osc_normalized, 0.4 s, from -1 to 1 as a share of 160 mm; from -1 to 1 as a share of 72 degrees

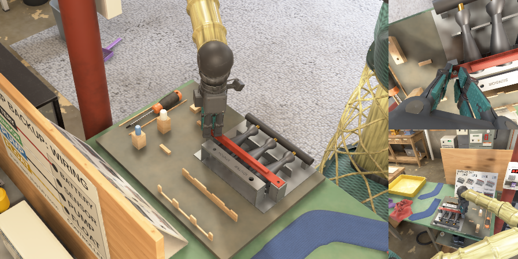R 623 -417 98, 1 0 -100, 75 66 0, 17. Camera 1481 72 1108, -59 -37 -72, -54 84 1

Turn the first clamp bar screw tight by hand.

[0.009, 0.009, 0.001, 0.002, 0.003, 0.147, 1.00]
